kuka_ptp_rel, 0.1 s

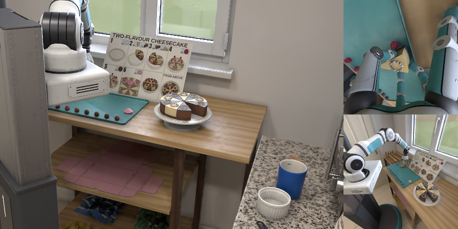R joints -57 70 60 6 61 95, 382 550 45, -18 -11 -98, 75 -66 -6, 43, tips 0 -29 147, 110 -36 132, 17 24 147, -18 24 147, -113 -37 129. Torso joints 849. Base. Camera -438 -1146 727, 58 71 -41, 79 -61 6

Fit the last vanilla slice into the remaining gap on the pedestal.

GRIP(27.1)
SET_thumb({thumb_x 0.0, thumb_y 6.1, thumb_z -0.7})
SET_index({index_x -1.1, index_y 0.0, index_z 1.1})
SET_middle({middle_x 1.2, middle_y 0.7, middle_z -0.5})
SET_ring({ring_x 3.3, ring_y -3.4, ring_z -0.5})
SET_little({little_x 0.9, little_y -0.3, little_z 0.9})
